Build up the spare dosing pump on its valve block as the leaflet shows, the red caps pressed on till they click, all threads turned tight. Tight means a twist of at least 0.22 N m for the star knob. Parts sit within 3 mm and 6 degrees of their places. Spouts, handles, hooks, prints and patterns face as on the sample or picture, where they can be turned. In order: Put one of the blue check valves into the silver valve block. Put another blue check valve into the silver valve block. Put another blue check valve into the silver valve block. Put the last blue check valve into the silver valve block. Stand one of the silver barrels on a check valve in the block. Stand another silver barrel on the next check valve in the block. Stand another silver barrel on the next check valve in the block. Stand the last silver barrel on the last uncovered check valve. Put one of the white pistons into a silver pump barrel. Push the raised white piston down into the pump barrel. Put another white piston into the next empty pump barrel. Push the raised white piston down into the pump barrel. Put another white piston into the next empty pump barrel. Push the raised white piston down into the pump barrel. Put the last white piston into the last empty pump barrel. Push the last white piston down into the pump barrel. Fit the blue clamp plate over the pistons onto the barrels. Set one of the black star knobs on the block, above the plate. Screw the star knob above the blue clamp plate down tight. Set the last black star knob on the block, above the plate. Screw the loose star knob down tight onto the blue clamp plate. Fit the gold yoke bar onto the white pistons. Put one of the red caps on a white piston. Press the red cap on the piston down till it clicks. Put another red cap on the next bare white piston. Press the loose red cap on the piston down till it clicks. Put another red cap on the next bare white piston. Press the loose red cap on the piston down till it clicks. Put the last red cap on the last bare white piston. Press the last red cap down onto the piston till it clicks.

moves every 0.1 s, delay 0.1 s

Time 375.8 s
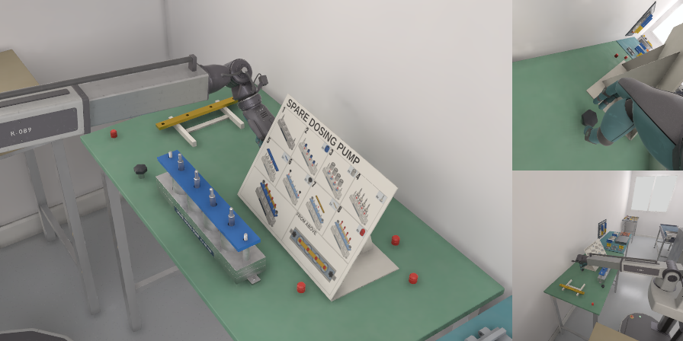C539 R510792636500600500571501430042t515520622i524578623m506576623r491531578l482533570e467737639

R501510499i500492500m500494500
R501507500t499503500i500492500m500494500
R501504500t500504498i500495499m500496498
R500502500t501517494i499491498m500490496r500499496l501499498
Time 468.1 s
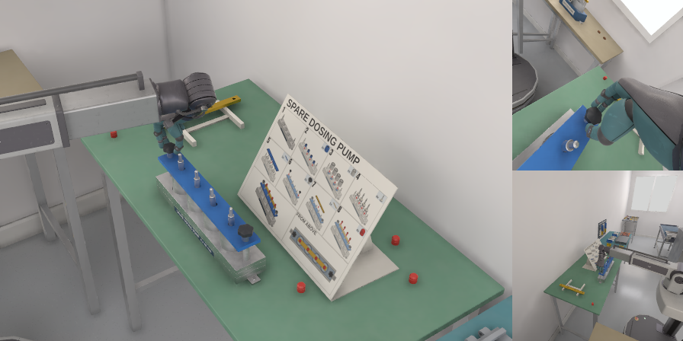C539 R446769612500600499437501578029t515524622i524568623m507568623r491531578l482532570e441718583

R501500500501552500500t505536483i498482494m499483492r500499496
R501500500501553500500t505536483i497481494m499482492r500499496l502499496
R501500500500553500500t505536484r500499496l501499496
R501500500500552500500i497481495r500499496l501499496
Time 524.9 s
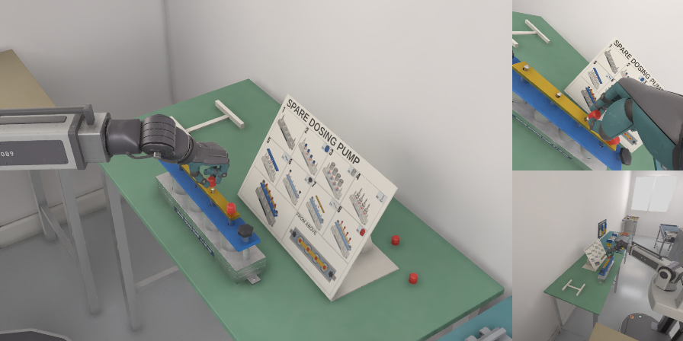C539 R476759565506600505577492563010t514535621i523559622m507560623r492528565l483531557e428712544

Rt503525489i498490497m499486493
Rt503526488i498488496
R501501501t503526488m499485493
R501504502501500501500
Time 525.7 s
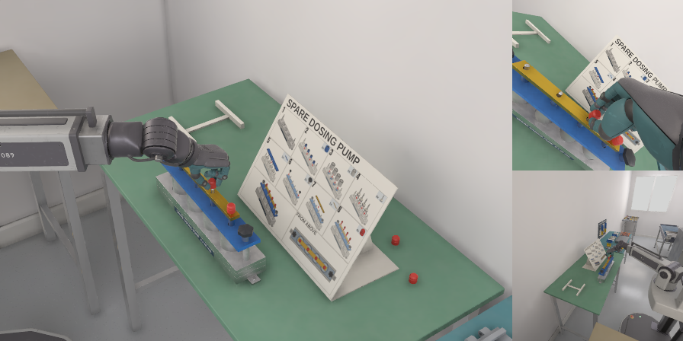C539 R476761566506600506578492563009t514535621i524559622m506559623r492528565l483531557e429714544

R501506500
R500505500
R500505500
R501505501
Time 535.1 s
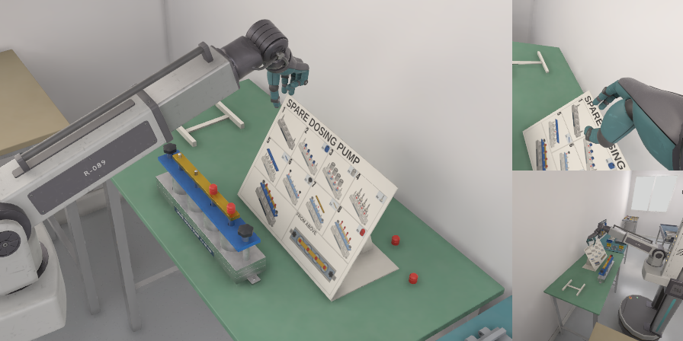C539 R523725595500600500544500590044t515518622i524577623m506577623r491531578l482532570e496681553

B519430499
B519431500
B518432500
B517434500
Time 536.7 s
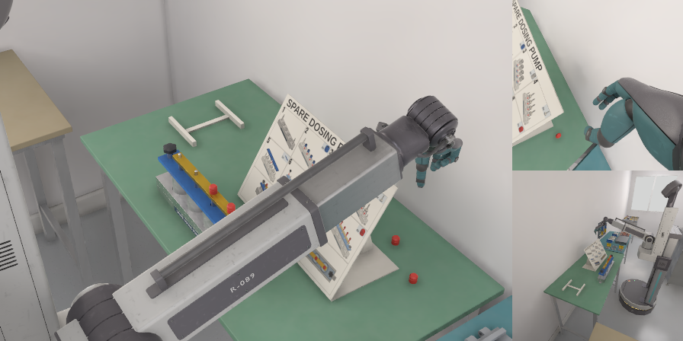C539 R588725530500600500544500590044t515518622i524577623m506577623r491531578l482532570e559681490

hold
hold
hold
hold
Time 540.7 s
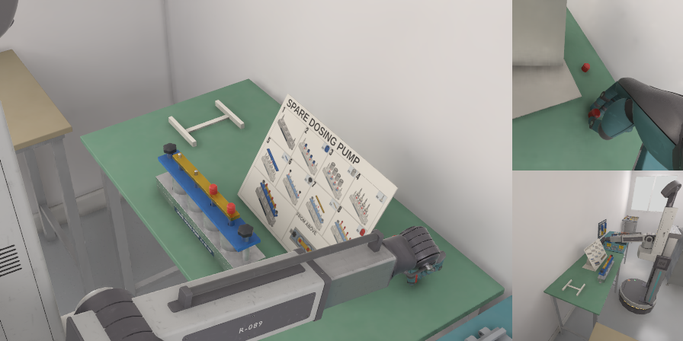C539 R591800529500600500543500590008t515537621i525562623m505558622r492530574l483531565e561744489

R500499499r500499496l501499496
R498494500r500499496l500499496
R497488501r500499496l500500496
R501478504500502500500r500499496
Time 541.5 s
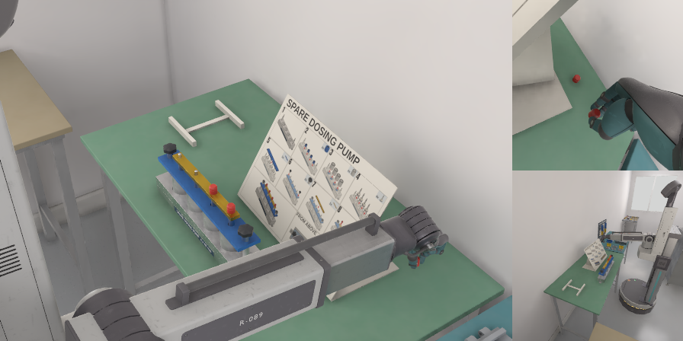C539 R591785532500600501552499585008t515537621i523562623m505558622r492529566l483531558e558730492

R493473495501519500500
R490480492500519500500
R488485490500519500500t502524488i498483495r500501498
R486488489500519500500
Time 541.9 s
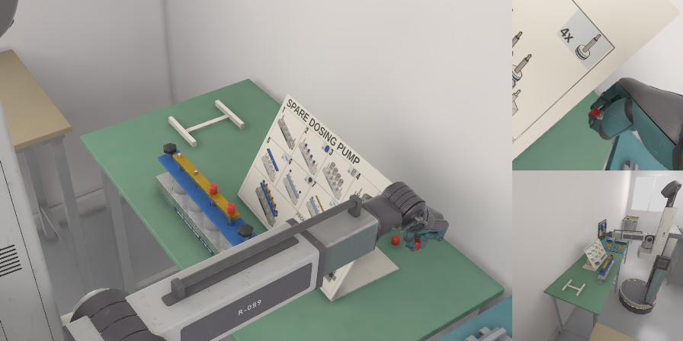C539 R588774530501600501574499568008t515537621i523562623m505558622r492528565l484531556e548722492

R485490488500519500500
R484491489500519500500
R484492488501519500500t503521491i497487496m501490495
R482493488500519500500t503518492i497489497m501491495
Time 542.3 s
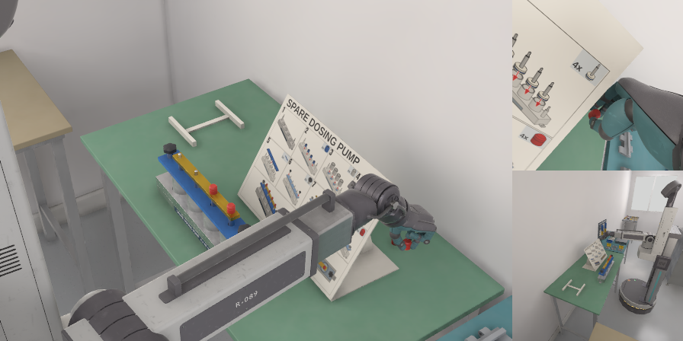C539 R581769525502600502590498544008t514537621i524561623m505558623r492529564l484531556e536718492

R481494489500519500500t503517493i498490497m501492496
R479496490500519500500t503516493m500492496
R478496490500519500500t503517493i498489497
R477496490500518500500t503522490i497486496m499489495l500500501
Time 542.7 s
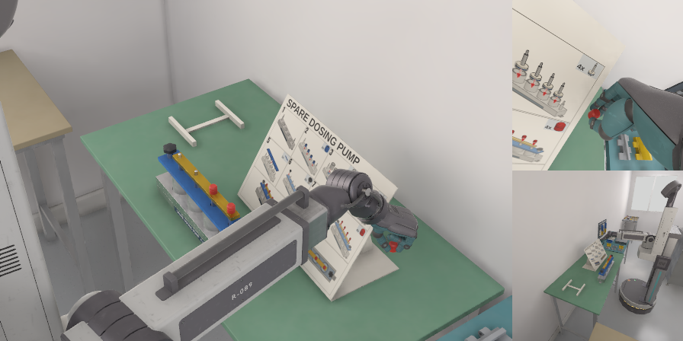C539 R572767520503600502599497517009t514536621i524561623m507559623r492529564l484531556e525717493

R475497492500518500500t504524489i497485495m499488494
R471497494500519500500t504525488i497484495m499487494
R468497496500519501500
R463498500500519501500
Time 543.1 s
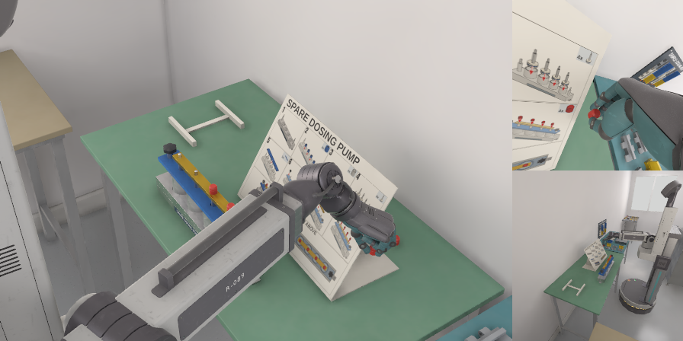C539 R562765517504600502600496492008t514536621i524561623m506558622r492529564l483531557e515716495

R458498505499518501500
R453497512499515500500
R452497519500512500500
R453498526500507501500
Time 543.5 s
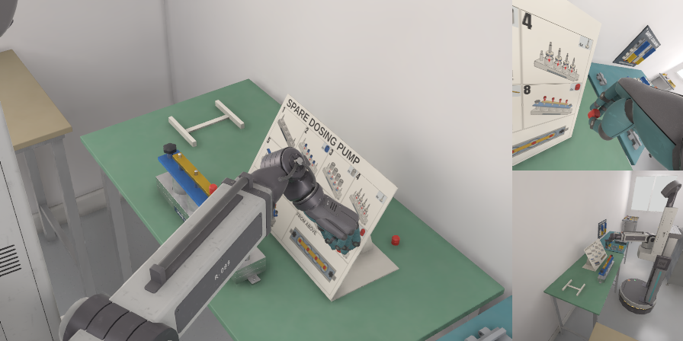C539 R541763520506600500593494464008t514536621i524561623m507558622r492529564l483531557e497715505

R455498531
R458498535500497501500
R460498538500493501500
R462497540500490501500
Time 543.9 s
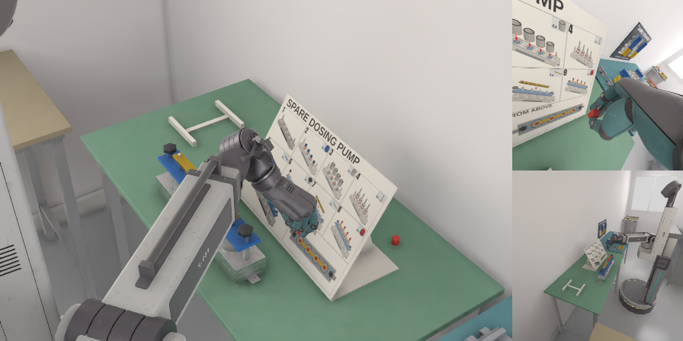C539 R522762533507600500593493463008t514536621i524561623m507558622r492529564l483531557e482714518

R464497541500488501500
R464497542500486501500
R464497542500484501500
R464497541500482501500
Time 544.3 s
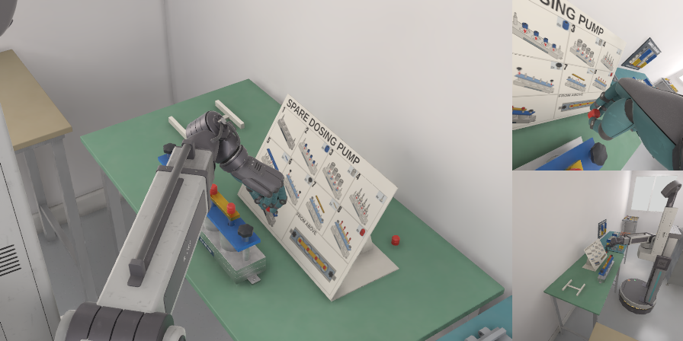C539 R505760551508600501598493480008t514536621i524561623m507558622r492529564l483531557e468713529

R464497540501481501500t505525488i496484495
R464497538501481501500
R465497535500480500500
R465497531500480500500
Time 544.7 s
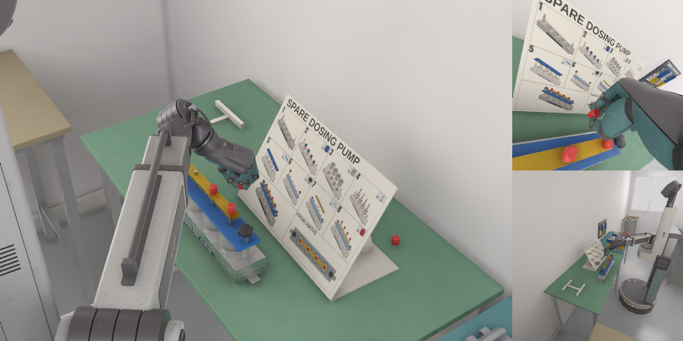C539 R492759566507600503600492503009t516536621i523561623m506558622r492529564l483531557e459712534

R465497527501480501500t503523489i498484495m499490495
R467497521501481501500
R469498516501483501500t502522490m499492496
R474500511501486501500
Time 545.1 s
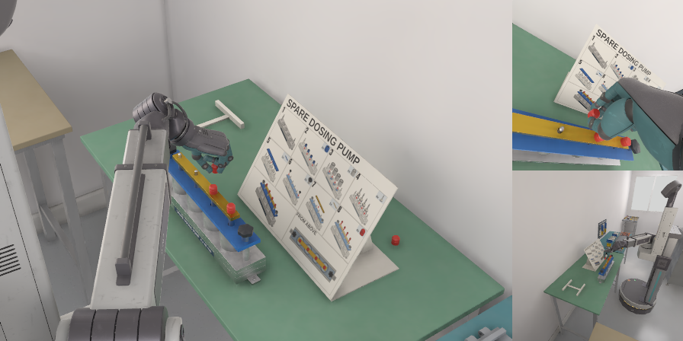C539 R476758577507600505595492531008t517536621i523561623m506557622r492529564l483531557e449711537

R480500507500490501500t502525489i498484495m500491496
R486502505500494501500
R492503504500497500500
R498503502
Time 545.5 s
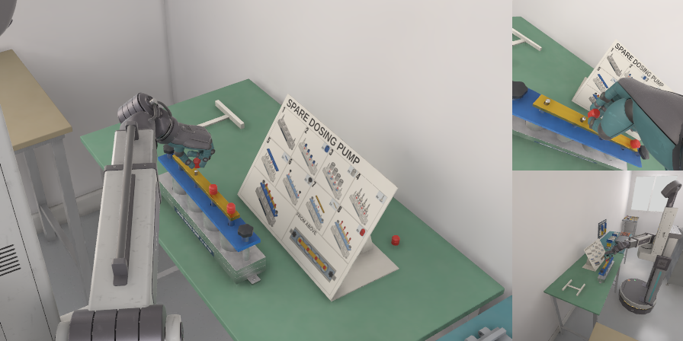C539 R466758581506600506589492545008t516536621i525561623m506557622r492529564l483531557e442711537

Rt502523489m499490495
R502499500501500501500t502521490i496485495m499491495
R501499500t502520491i496486496m499492496
R501500500500500500500m500492496
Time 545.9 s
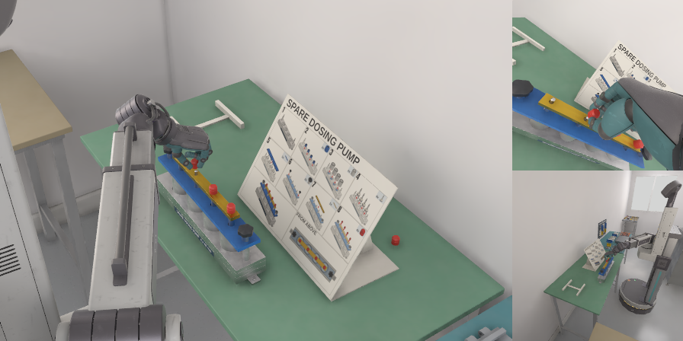C539 R466759582505600507589492546008t515536621i524561622m506557622r492529564l483531557e442712537

R501502500498500500500t503524489i497484495m500490495
R501504500497500500500t503523489i498485495m500491495
R502505500t503522490i498486496m500492496
R502504500499500500500t503521491
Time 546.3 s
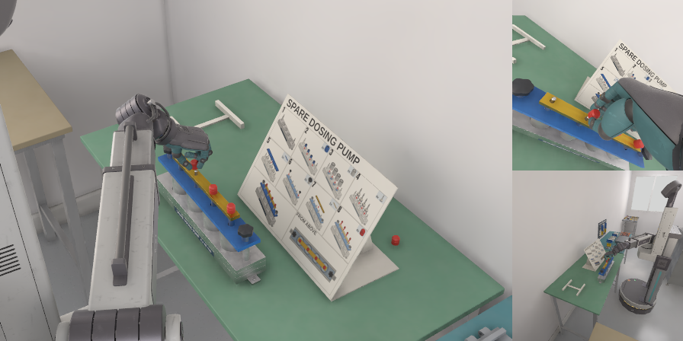C539 R466760582506600504589493546008t515536621i524561623m506557622r492529564l483531557e442713538

R502504499t503523489i497485495m500491496
R501505499
R501505500t503521491i497486496m499492497
R501505500t503522490i497485495m499491496
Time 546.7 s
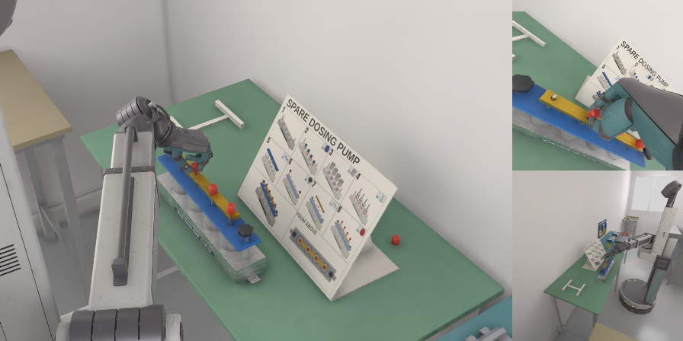C539 R466762582506600504589493546009t515536621i524561623m506558622r492529564l483531557e442714539

R502504500t503524489i497483495m499489495
R501504499t503523490m500490495
R501502499t503522490i498484495
hold
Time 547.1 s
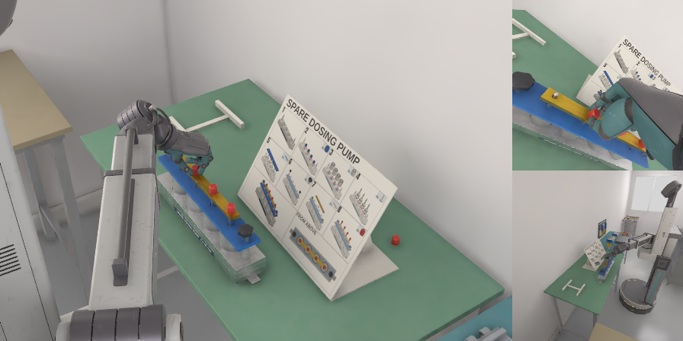C539 R466764582506600504589493546008t515536621i523561622m505557622r492529564l483531557e442716539

Rt502521491i497487496m500493497
Rt502519492i497488496m500494497
Rt502513495i498492498m500496498
Rt501505498i500497499m500498499
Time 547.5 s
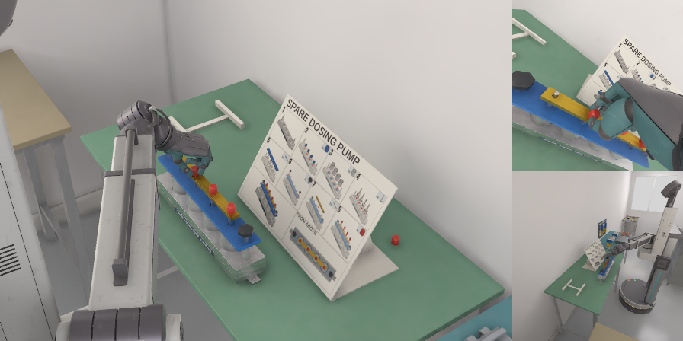C539 R466764582506600504589493546009t514536621i524560622m506558622r492529564l483531557e442716539

R501498500t501500500i501500500m500499500r499500500
Rt500499500m500500499r500499500
R501498500i500499500r501500500
R501495499t500499500i499500500m500501500r500500499
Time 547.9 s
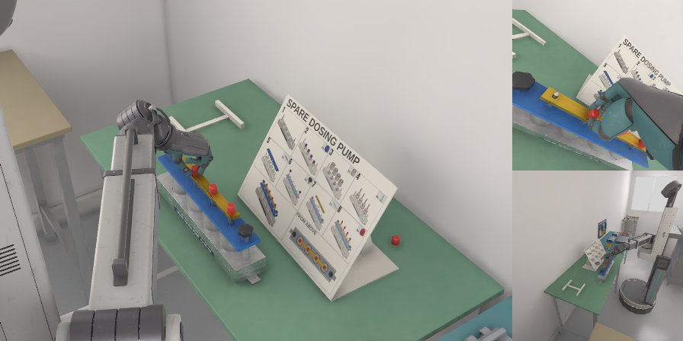C539 R466764582506600504589493546012t515534622i525562623m506559622r492529565l483531557e442715539

R501491499t500498499i499503500m500503500
R501486499t500493499i499507500m500508500r499500503l500500502
R501485499t500491500i499511500m500513500l500500505
R497489496499500502500t500489501i500510500m500512501r499501509l500499508
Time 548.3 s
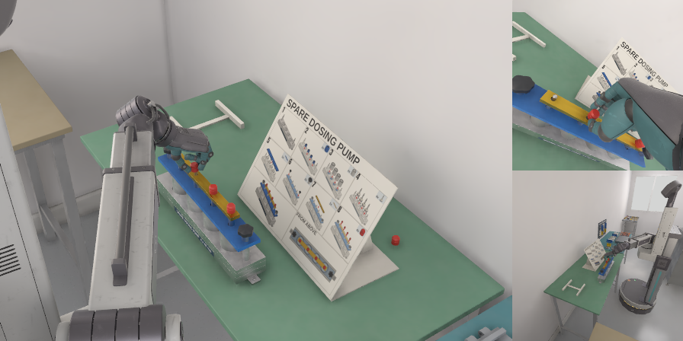C539 R465759582506600504589493546021t515530621i524567623m506564622r492529566l483531558e442711538

R493494492498500503500t500491501i500508500m500509501l500501509
R491499490498500503500l500501505
R491502490498500503500i500502500r500501503l500501503
R493503493m501501500r500501503l500501502
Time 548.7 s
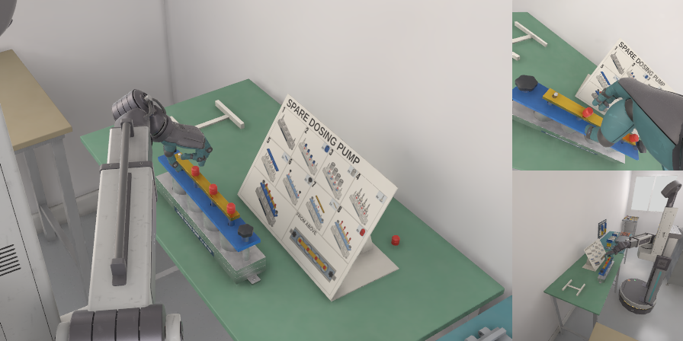C539 R462757579503600502589497546041t515520622i524576624m506575623r492530574l482531566e441709537

R497502496499500502500l500501502
R500501498r500501502l500501502
Rl500501503
hold
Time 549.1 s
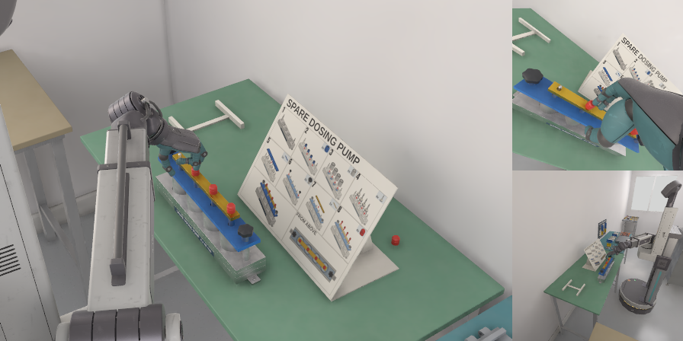C539 R460758577500600500589500546042t515519622i524576623m507576623r492531578l482532569e440709535

hold
hold
Rl500500501
hold
R502499500
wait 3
R501502500
R501504500
R501506499
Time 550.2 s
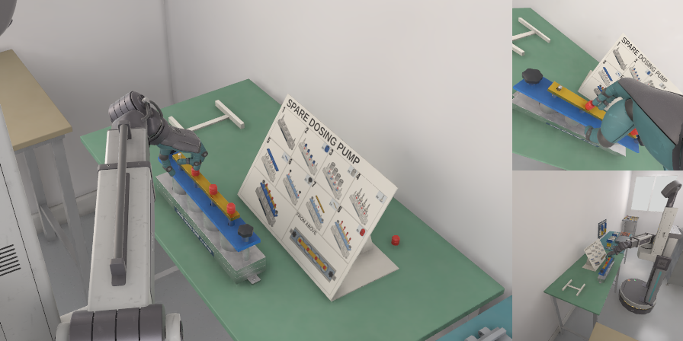C539 R460759577500600500589500546042t515519622i524576623m507576623r492531578l482532570e440710536

R502507499
R502508500
R503511500i500499500
R503513500
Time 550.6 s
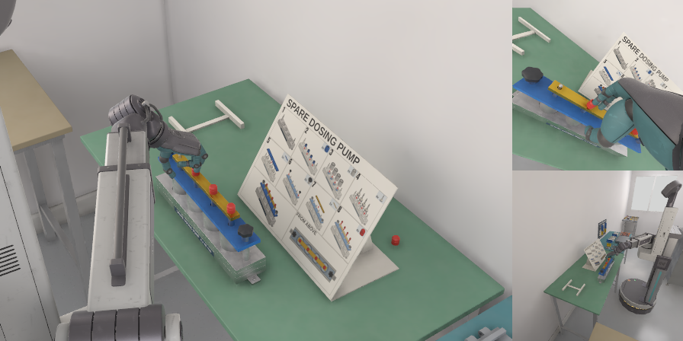C539 R460760577501600502589498546043t515519622i524578623m507576623r492531578l482532570e440712535

R502513500i499498499
R501513500i499498499
hold
hold
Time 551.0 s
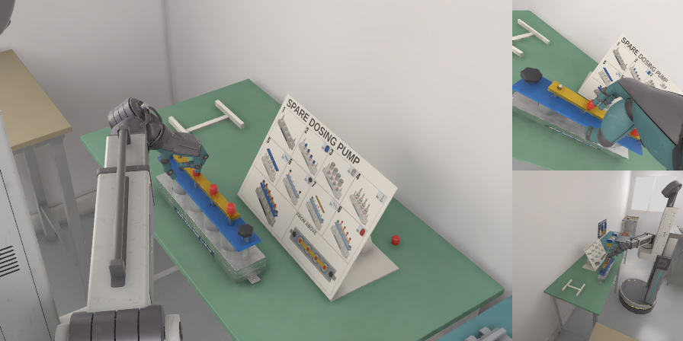C539 R461761577502600503589496546043t515519622i524577622m507576623r492531578l482532570e440712535

R501505499t500499500i500499501m500501500
R502498499
R506496501497502502500
R511496502498504502500
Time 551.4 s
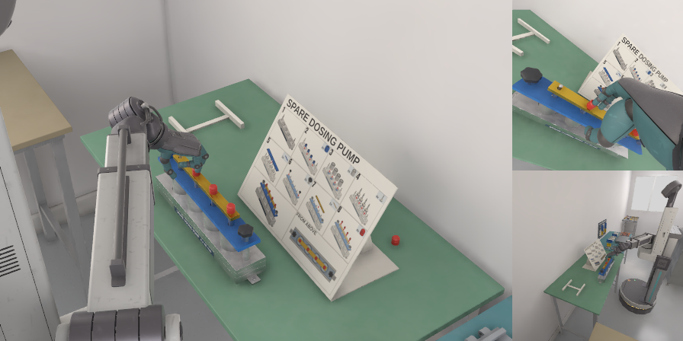C539 R461760577501600501589498546043t515518622i524576623m507577623r492531578l482532570e440711536

R516496503499508501500i500501500
R521498504500512501500
R527500507500515500500
R531500508500518500500
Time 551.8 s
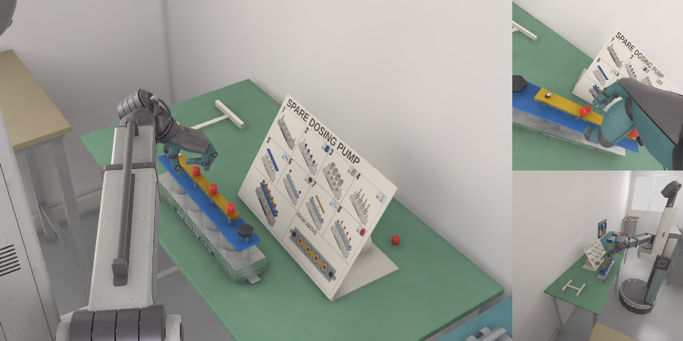C539 R468759579500600501595500533044t515518622i524577623m507577623r492531578l482532570e446710542

R534499509500519500500
R536499509500519500500
R539498508500519500500
R542495507500518500500
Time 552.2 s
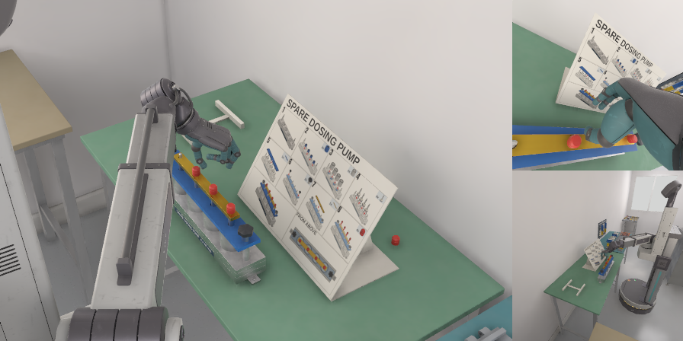C539 R481759583500600500600500508044t515518622i524577623m507577623r492531578l482532570e453710551

R546489503500511500500
R546484498
R533482493500493499500
R518483490500485499500
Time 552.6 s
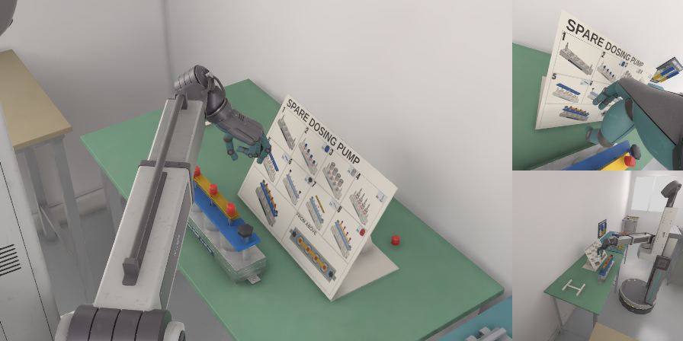C539 R501754584500600500600500492044t515518622i524577623m507577623r492531578l482532570e471704556

R508485489500481499500
R505487489500481500500
R504488490500481500500
R504489491500481500500
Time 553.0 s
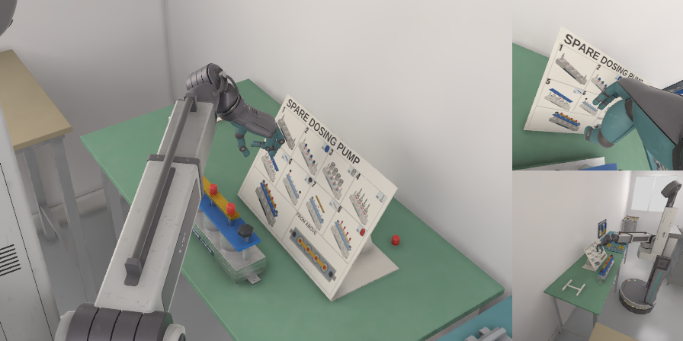C539 R504748580500600500599500516044t515518622i524577623m507577623r492531578l482532570e473701547

R505489491500481500500
R505489491500481500500
R505490491501481500500
R507490492501481500500
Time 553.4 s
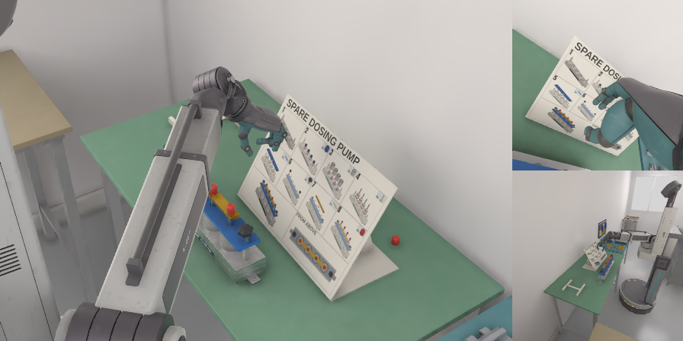C539 R506744576500600499590500544044t515518622i524577623m507577623r492531578l482532570e477697536

R508490492500481500500
R509491492500481500500
R510491493500481500500
R512490494500481500500
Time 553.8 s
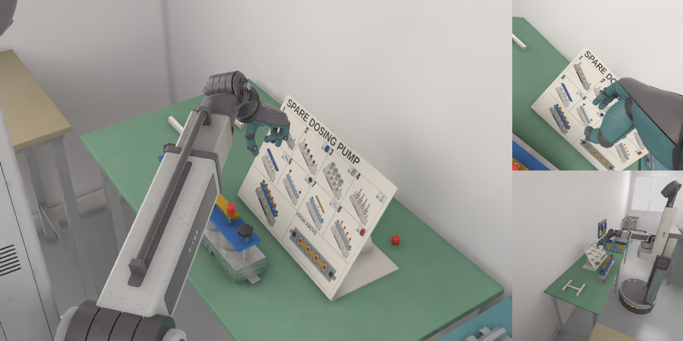C539 R509739573500600500571500571044t515518622i524577623m507577623r492531578l482532570e486693526

R515491494500481500500
R515492494500482500500
R510495496501489500500
hold
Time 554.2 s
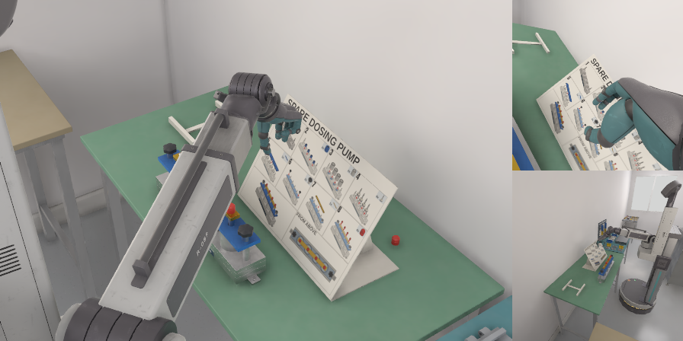C539 R514735570501600500550500587044t515518622i524577623m507577623r492531578l482532570e494690521

hold
hold
hold
R511496498499492500500
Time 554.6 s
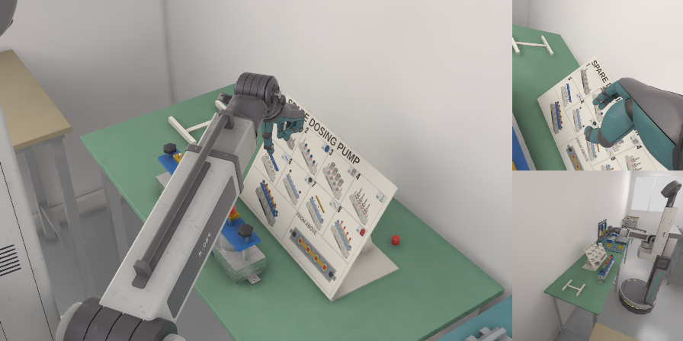C539 R514735570501600501549499587044t515518622i524577623m507577623r492531578l482532570e494690521

R520493497499484500500
R526492496500481501500
R529492497500481501500
R533492498500481500500
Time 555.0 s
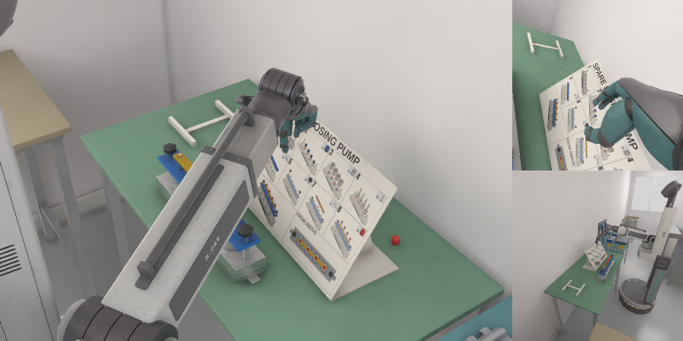C539 R522732569500600500528500596044t515518622i524577623m507577623r492531578l482532570e504688520

R538494499501481500500
R545495500500481500500
R550496501500481500500
R554499501500483500500
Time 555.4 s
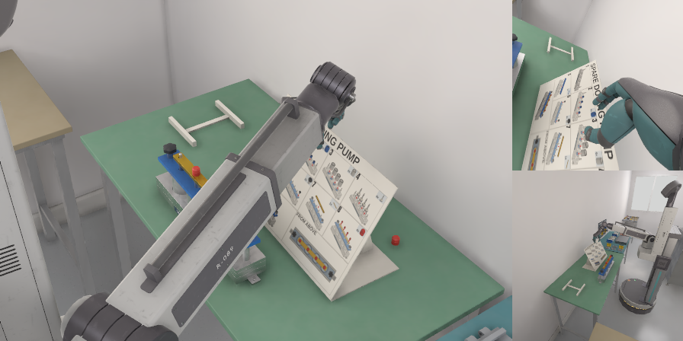C539 R542730569500600500496500600044t515518622i524577623m507577623r492531578l482532570e532685522

R556502501500484500500
R556504502500486500500
R556507502500488500500
R554512502500489499500
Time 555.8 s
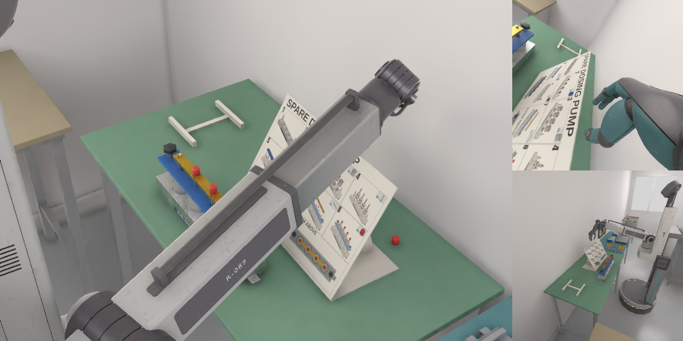C539 R566731570499600500474500597044t515518622i524577623m507577623r492531578l482532570e559686527

R554515500500490499500
R551522498500491500500
R546529496500492500500
R537538494500493499500
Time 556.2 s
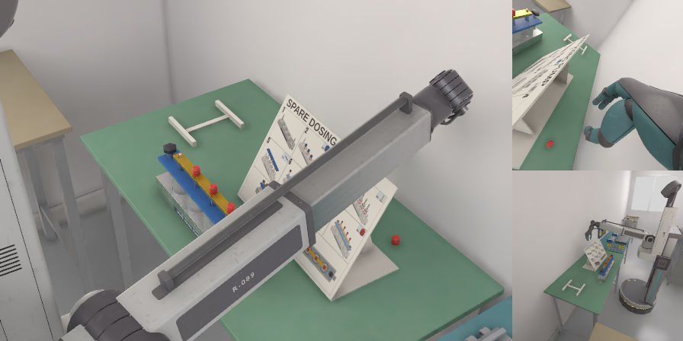C539 R585739570499600500462500592044t515518622i524577623m507577623r492531578l482532570e578691530

R527544491500494499500
R515549490500494500500
R505552489500495500500
R495553489500496500500
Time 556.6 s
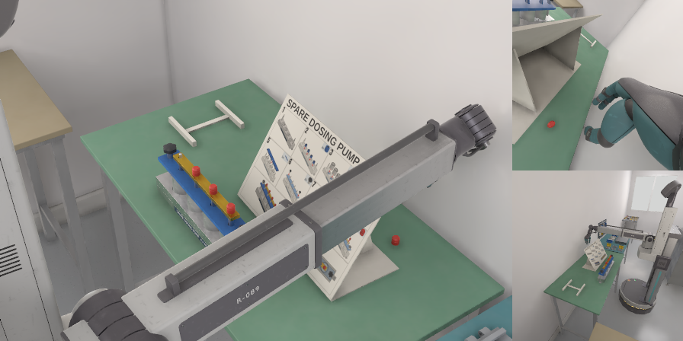C539 R595762566499600500452500588044t515518622i524577623m507577623r492531578l482532570e592712528

R489551488500497500500
R485545489500497499500
R483539490
R486532493500499500500
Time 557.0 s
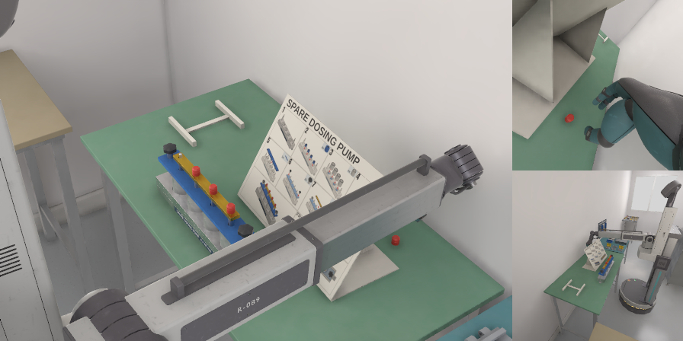C539 R589783562500600500449500586044t515518622i524577623m507577623r492531578l482532570e586730525

R490526495500499500500
R495519497500499500500
R498513498
R500506499
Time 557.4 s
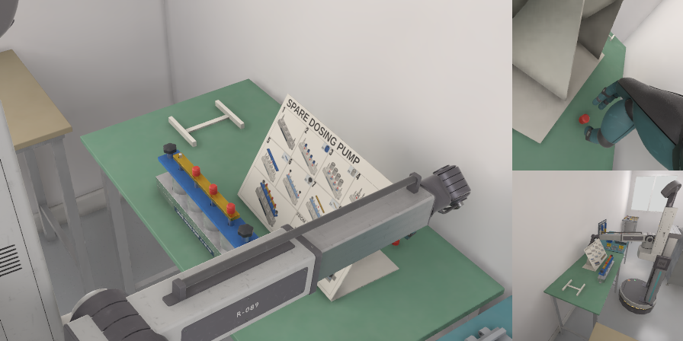C539 R586792560500600500448500585044t515518622i524577623m507577623r492531578l482532570e584738523

hold
hold
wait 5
R500504499t500504500i500496500m500496500
R500508499t500507500i500492500m500492500
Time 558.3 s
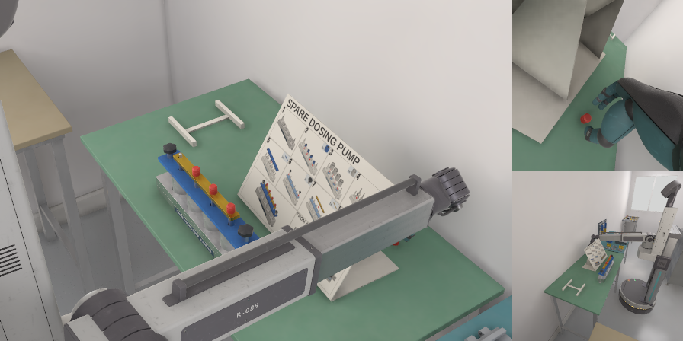C539 R586792560500600500448500585044t515518622i524577623m507577623r492531578l482532570e584738523

R500511499t500510500i500489500m500490500
R500513499t500511500i500489500m500489500
R500512499t500511500m500489500
R501509499t500510500i500494499m500494500
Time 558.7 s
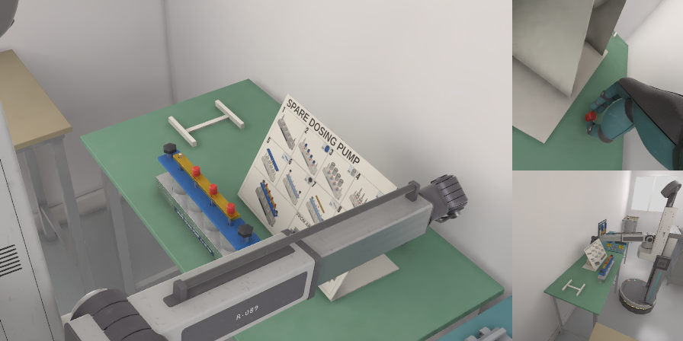C539 R585798560500600500448500585017t515531622i524564623m507563623r492531578l482532570e583743523

R501506499t500504500i500495499m500495500
R501504500t501504498i499497499m499496498
R500503500t502514493i498492498m499491496r500499496l501500497
Rt503521491i498490498m499490495l502499496
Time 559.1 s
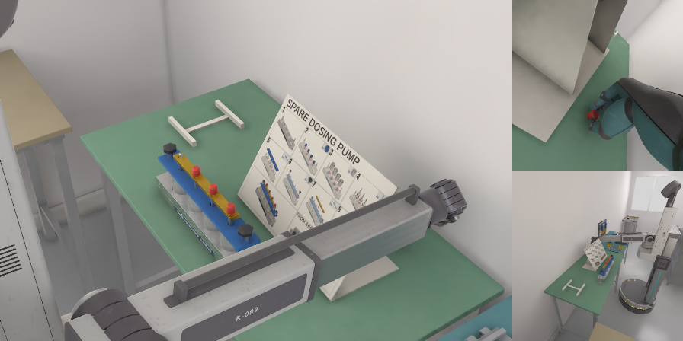C539 R585800560500600500448500585012t515533622i524561622m506559622r492531578l482532570e584745523

Rt503523490i498489497r500499496
R501500499t503524489i498487496m499489495r500499496l501499496
Rt503525488i497484495m499488494r500499496l501499496
Rt503521490i497485495m500490495r500499496l501499496
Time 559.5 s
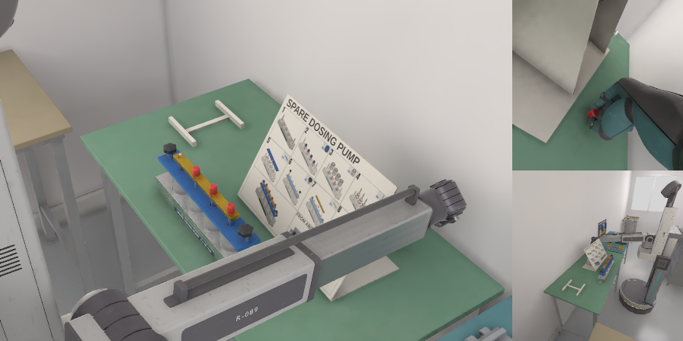C539 R585800560500600500448500585008t515536620i524562623m505557622r492530573l483531564e584745523

R501499500t502515494i498488497m501494497r500499496l501500496
R501494500r500499496l501500496
R501487501r500499496
R504478506500499500500r500499496l500500498
